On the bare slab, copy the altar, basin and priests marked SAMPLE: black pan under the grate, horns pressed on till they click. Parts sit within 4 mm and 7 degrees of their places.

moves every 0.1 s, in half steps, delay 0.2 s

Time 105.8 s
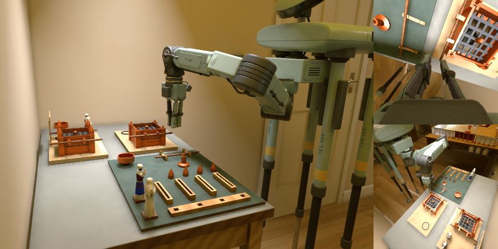C515 R489565516500600500425500566021e546512447

R525514477500414500500e530508483
R523514478500416500500e532502484
R521514478501418499500e532502487
R523514478500416500500e530510486
R523514478500414500500e534500487
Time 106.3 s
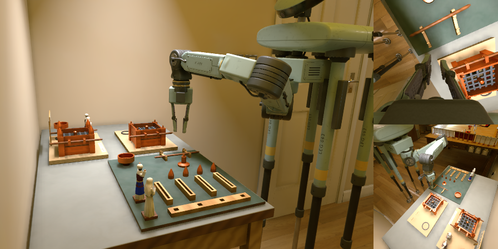C515 R495568510500600500400500492021e555514442

R523514478500414500500e533506486
R523512478500416500500e532510487
R523514478500416500500e536498491
R523514478501414499500e539496492
R525514477501414499500e534508490
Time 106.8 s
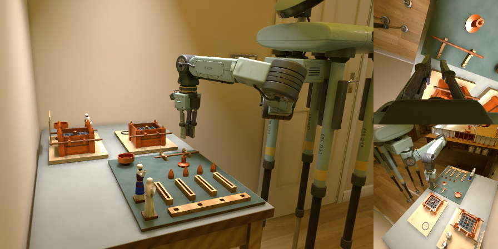C515 R502572504500600500435500424021e564516438

R525514477500416500500e537500493
R522516480499420499500e537490496
R519516482499428499500e523512492
R516518485500442500500e522518491
R510518490500462500500e519506494
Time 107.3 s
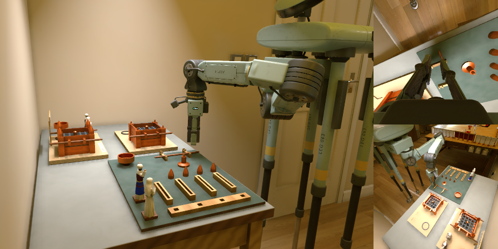C515 R508576498500600500509500400021e574515436

R506514495500478500500e511500498
R503506497e503502500
R501500499500498500500
hold
hold
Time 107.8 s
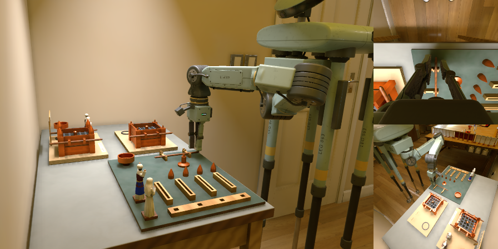C515 R511580496500600500541500409021e578517435

R499512501
R499522501
R500522500
R500514500
R500508500
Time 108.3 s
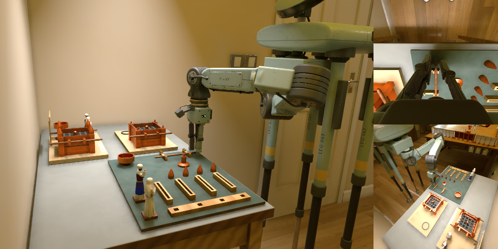C515 R511582496500600500541500409021e577518435

hold
hold
R500500500500500500479
hold
hold
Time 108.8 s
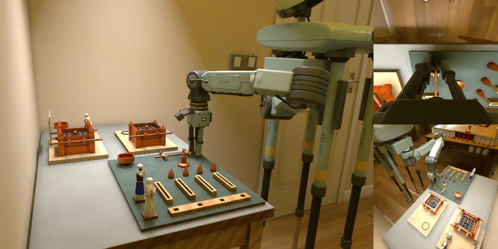C515 R511584496500600500541500409021e577519434

hold
hold
hold
hold
hold
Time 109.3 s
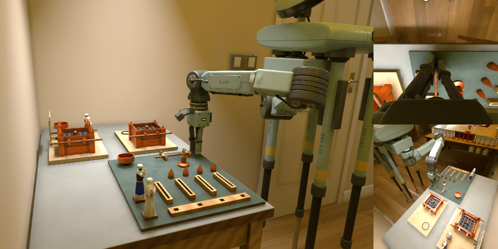C515 R511584496500600500541500409006e577519434

hold
hold
R500484500
R498468504
R498448524
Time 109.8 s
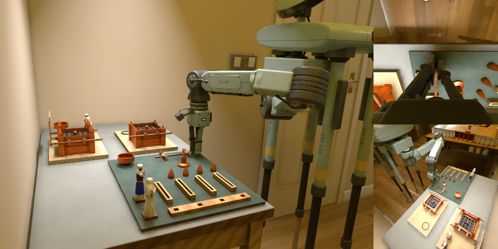C515 R511584496500600500541500409005e577519434

R492436551e457470518
R487444580e419488521
R483456603e393490531
R483460614e378494545
R484462615e383492554
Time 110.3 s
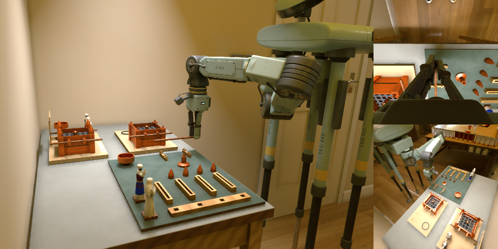C515 R509571506500600500541500409005e568513438

R483462614e383498565
R483462614e397484577
R483462614e401490584
R484466613501502501500e409492590
R487500594e432496577
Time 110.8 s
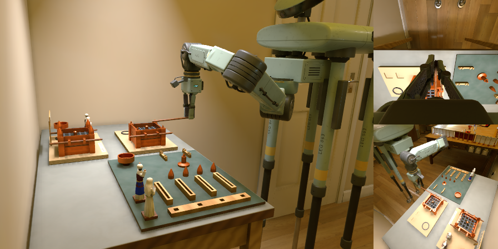C515 R504560537500600500541499409005e537510454

R489536573
R493562545
R496574523
R498562504
R500542500
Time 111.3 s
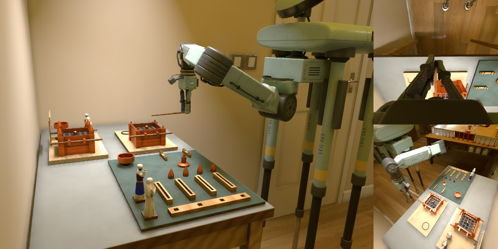C515 R501563560500600499540499408005e519510472

R500522497500500500500
hold
hold
R500500500
hold
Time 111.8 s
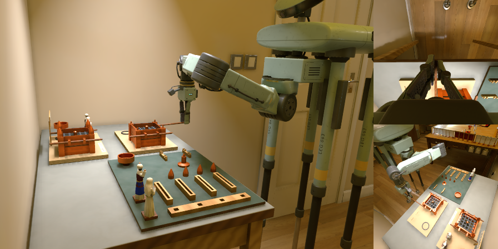C515 R501573561500600500540500408005e517513472

R494502497
R489502491
R486500491
R485500492
R482500492
R479500489
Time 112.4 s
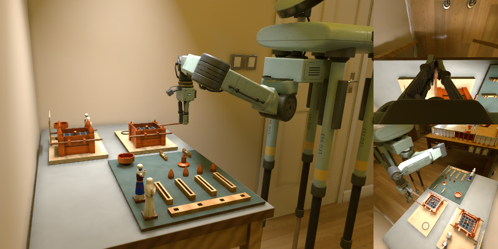C515 R499573560500600500540500408005e518514471

R471502486
R465502486
R461500484
R460498483e499512496
R462498483
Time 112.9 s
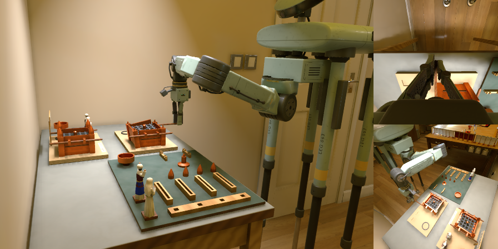C515 R492574557500600500540500408005e518515470

R461500484
R461500484
R460500483
R461500482
R464500484
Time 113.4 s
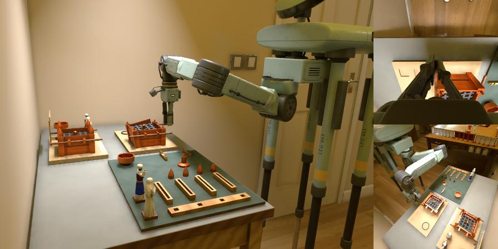C515 R481573552500600500540500408005e518518469

R471502489
R479502492
R490500495
R494500497
hold
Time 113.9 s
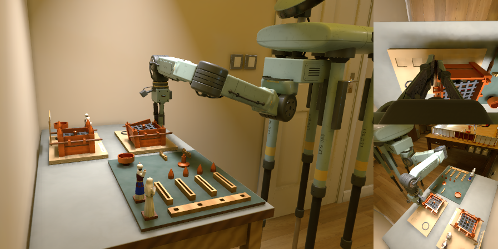C515 R473574548500600500540500408005e517519470

hold
R496502498500500503512
hold
hold
hold
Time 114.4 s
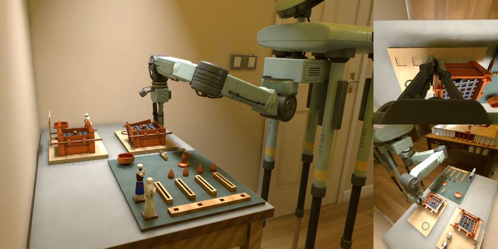C515 R472574548500600500540500408010e517519470

R500490500
R500474500
R502448493500500500514
R505420482
R507428452
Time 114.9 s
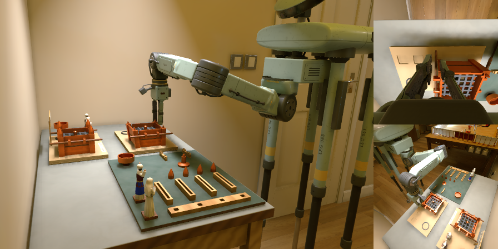C515 R472570548499600500540500408018e517518470

R515466410e549498441
R519500382e562520420
R522518371e573528416
R523524372e578530422
R522526376499498499500e578534431
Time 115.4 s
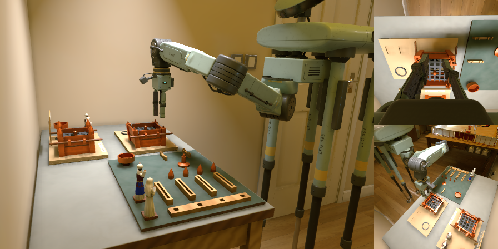C515 R476559527499600500540501408032e528514459

R520526375e579532441
R522524376e587512450
R522524373e595494458
R522524376
R520524372
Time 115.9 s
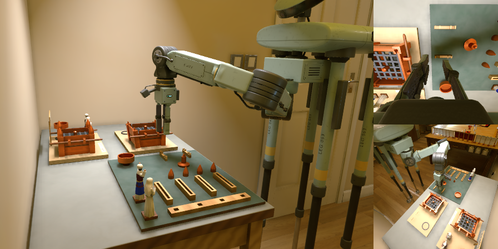C515 R482566493500600500541501409032e551522440

R520524372
R522524379
R518524390
R515524410
R509524442
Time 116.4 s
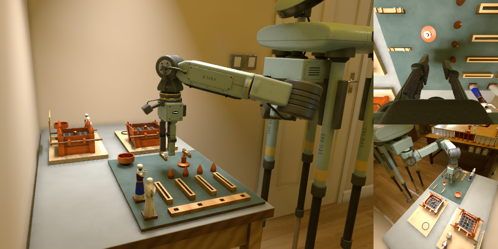C515 R488572459500600500541501409032e572527433

R504518475
R502510490
hold
hold
hold
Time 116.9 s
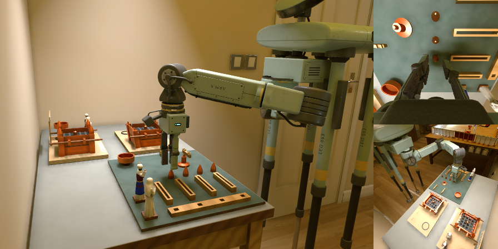C515 R490577448500600500541500409032e578530431

hold
R499508501
R499518501
R500528500
R500530500
R500524500
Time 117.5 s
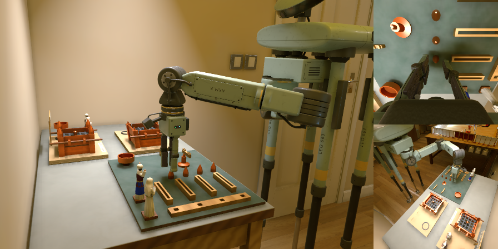C515 R490579448500600500541500409032e578531431

R500514500
hold
hold
R500500500500500500475
hold
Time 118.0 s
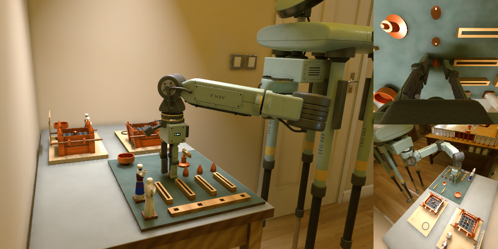C515 R490584448500600500541500409032e578533431

hold
hold
hold
hold
hold
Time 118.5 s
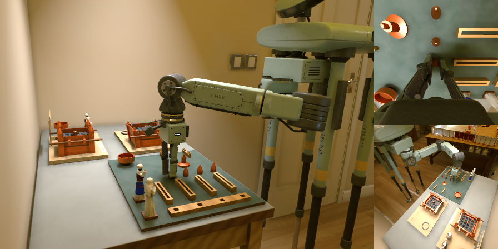C515 R490584448500600500541500409015e578533431

hold
hold
hold
R500486500
R497470503
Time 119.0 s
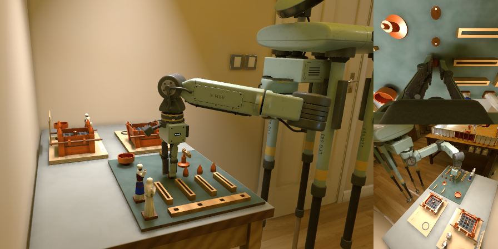C515 R490584448500600500541500409014e578533431

R489456521
R479448542
R463450569
R451458592e426476520
R448468603
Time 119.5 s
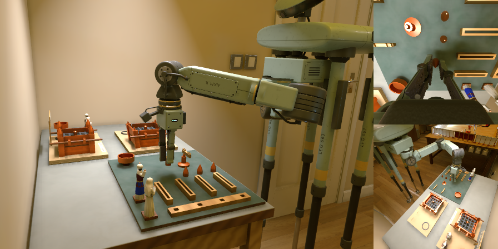C515 R487574454500600500541500409014e575529432

R447472604
R444474607
R445476605
R445478605
R445478605
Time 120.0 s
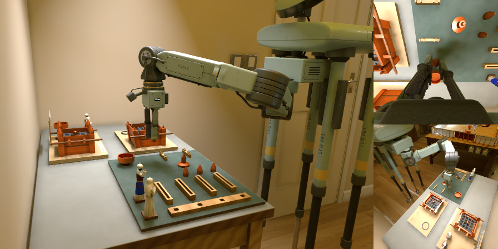C515 R472565482500600499541499409014e553521440

R447478604
R445478605
R445480608
R445484605e428496581
R450492593
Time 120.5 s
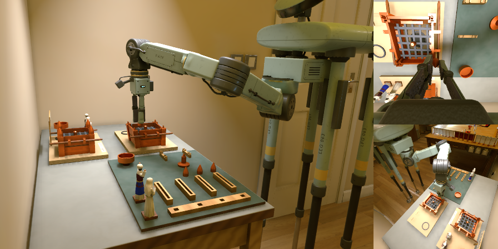C515 R457559511501600500541499409014e530515456

R459504576
R473514550
R485520531
R494514511
hold
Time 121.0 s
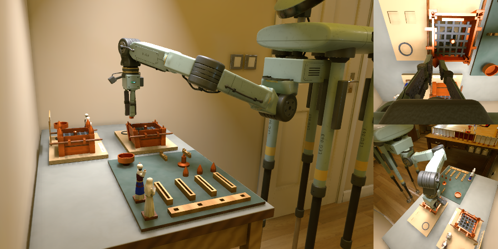C515 R446560531500600499541499409014e515515475

R500500497
hold
hold
hold
R500506500
R500510500503500500500
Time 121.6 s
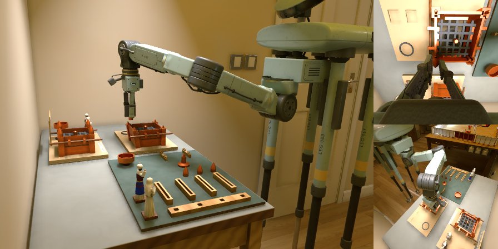C515 R445561532500600500541500409014e514516476

R500514500
R500514500
R500516500
R500518500
R500518500
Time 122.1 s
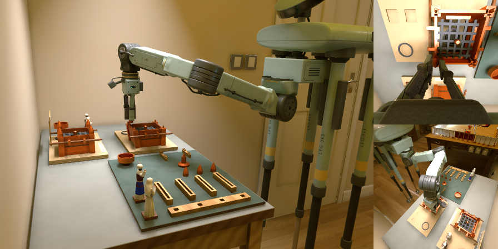C515 R445564532500600501541501409014e514518475

R500524500
R499526499
R497524497
R497518497
R496510498
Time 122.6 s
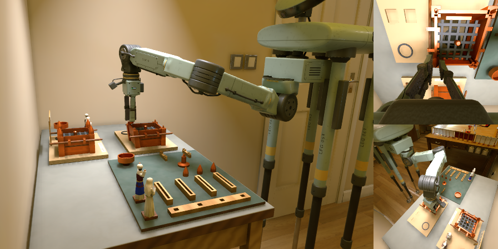C515 R446565532499600501541501409014e514518474

R496504498
R499498499
hold
hold
R501498501
hold
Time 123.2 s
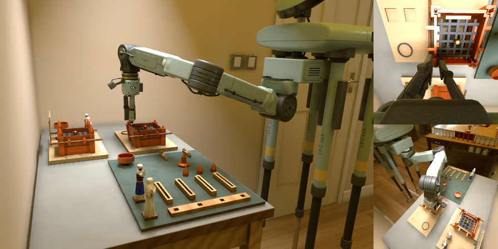C515 R445564532500600501541501409014e514518474

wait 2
R500494500
R500488500
R500484500
R500486500
R500492500
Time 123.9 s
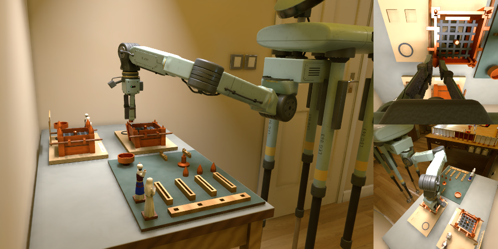C515 R446563532500600501541501409014e514517475

R500496500
hold
hold
R499508499
R499514499
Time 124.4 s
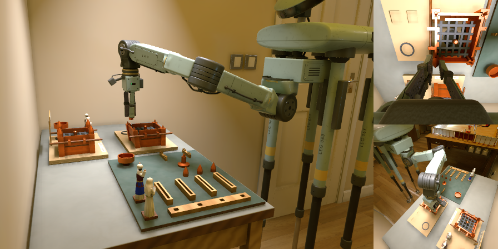C515 R446561532500600501541501409014e514516475

R500516500
R500516500
R500520500
R500522500
R500526500
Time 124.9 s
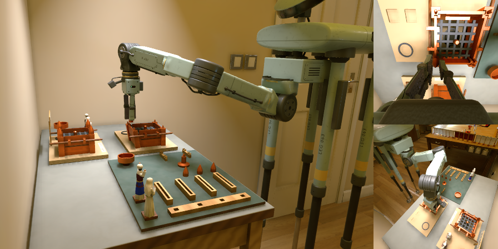C515 R445564532500600501541501409014e514518474

R497532500
R497534500
R497532500
R496524498
R496516498
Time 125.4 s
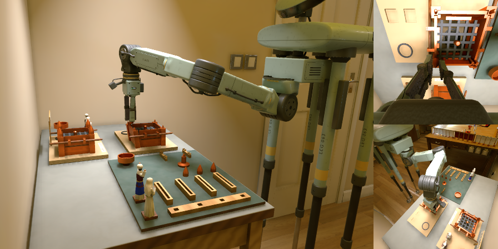C515 R446565532499600501541501409014e514518474

R496506498
R499500499
R500498500
hold
hold
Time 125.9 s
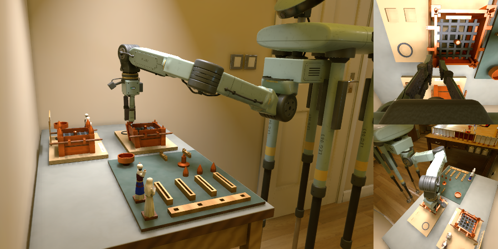C515 R445564532500600501541501409014e514518474

hold
R500484500
R500470503500506500500
R501470513500528500500
R502478520500552500500
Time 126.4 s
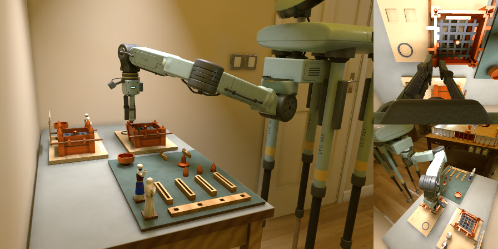C515 R445563532500600501541501409014e514517475

R502490526500568500500
R503498530500578500500
R504500531499584501500
R504500534500586500500
R503502533500582500500
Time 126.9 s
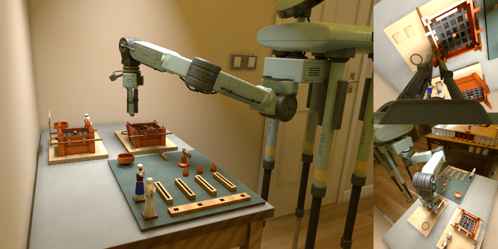C515 R446558537500600501493501400014e512517479

R503502533500584500500
R504502531500584500500
R503510530500576500500
R502540520500554500500
R501572510500528500500
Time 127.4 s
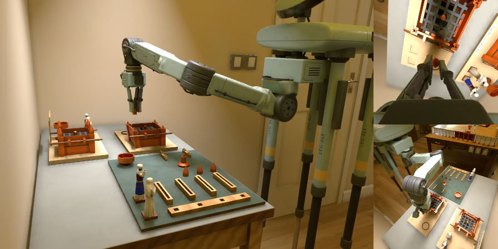C515 R447558546501600500423501436014e508520484

R500584503501510499500
R500582500
R500566500e496538490
R500544500e499532490
R500526500e500516494
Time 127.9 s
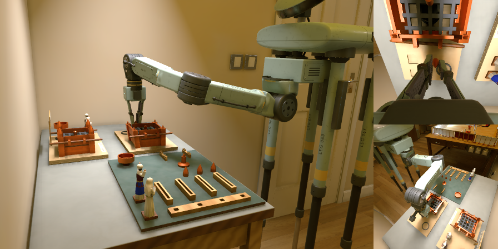C515 R447575549502600500409502458014e506529483

R500516500e500508497
R500508500
hold
hold
R500502500500500500513
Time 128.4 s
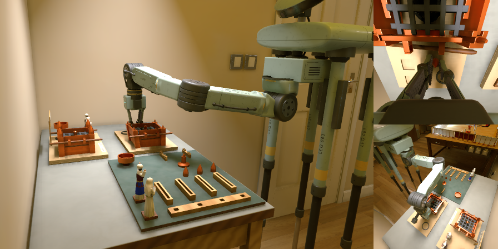C515 R447582549501600500409501458014e506533482

hold
hold
hold
R500500500
hold
